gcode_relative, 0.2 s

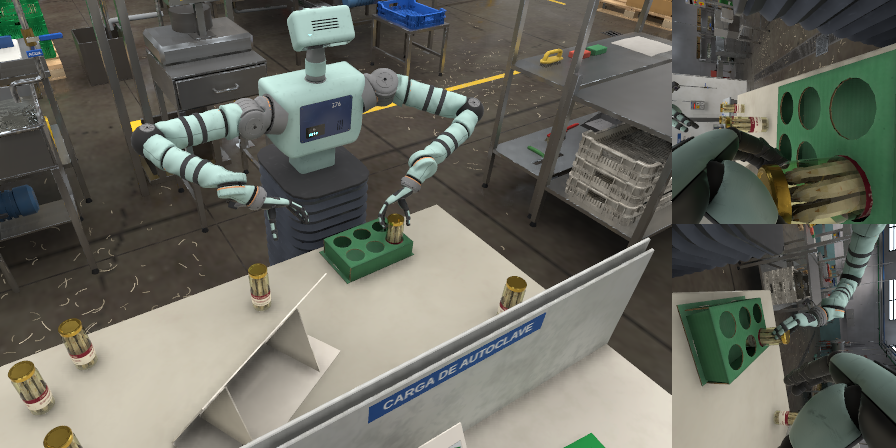R 379 -274 232, 54 17 -82, -16 98 10, 81, tips 13 -10 103, 18 89 104, 4 89 106. L 392 80 122, 53 -20 -82, 36 93 0, 64, tips 12 -1 104, 18 -78 106, 3 -78 105. Base. Camera 1389 -705 1088, -69 39 -61, 50 87 0

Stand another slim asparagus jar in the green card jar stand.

T1 G91 G1 X-5.7 Y-32.5 Z-16.3 A-1.4 B1.1 C-4.5 S76.0
T1 M100 (thumb) 0.0 2.9 -0.1
T1 M100 (middle) 0.0 -2.1 0.0
T2 G91 G1 X-2.2 Y3.2 Z24.7 A0.0 B0.0 C0.0 S64.7
